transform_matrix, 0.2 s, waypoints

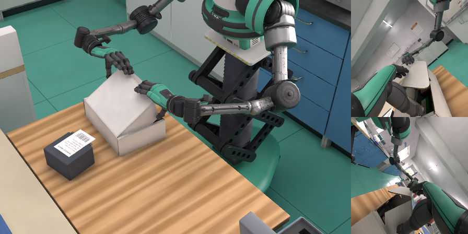R 523 -71 148, 8 68 -72, -36 70 62, 96, tips 15 -9 123, 21 105 124, 4 106 125, -13 106 122, -28 104 102. L 518 120 141, 15 -62 -77, 1 78 -62, 96, tips 16 7 123, 21 -109 123, 4 -106 125, -13 -107 122, -28 -104 102. Base. Camera 1238 1214 1144, -47 -62 -63, -80 60 0
right matrix: -0.930 -0.358 0.078 0.523 -0.211 0.697 0.685 -0.071 -0.300 0.621 -0.724 0.148; gripper: 0.096; thumb: 0.015 -0.009 0.123; index: 0.021 0.105 0.124; middle: 0.004 0.106 0.125; ring: -0.013 0.106 0.122; little: -0.028 0.104 0.102
left matrix: -0.989 0.010 0.147 0.518 -0.084 0.783 -0.616 0.120 -0.121 -0.622 -0.774 0.141; gripper: 0.096; thumb: 0.016 0.007 0.123; index: 0.021 -0.109 0.123; middle: 0.004 -0.106 0.125; ring: -0.013 -0.107 0.122; little: -0.028 -0.104 0.102
base: 0.000 0.000 0.000

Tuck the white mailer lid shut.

right matrix: -0.930 -0.358 0.078 0.523 -0.211 0.697 0.685 -0.070 -0.300 0.621 -0.724 0.147; thumb: 0.015 -0.008 0.123; index: 0.020 0.105 0.124; middle: 0.004 0.106 0.126; little: -0.027 0.104 0.103
left matrix: -0.975 -0.151 0.165 0.514 -0.220 0.785 -0.579 0.132 -0.042 -0.601 -0.799 0.130; thumb: 0.015 0.011 0.123; index: 0.020 -0.104 0.125; middle: 0.004 -0.105 0.125; ring: -0.013 -0.106 0.122; little: -0.028 -0.105 0.102
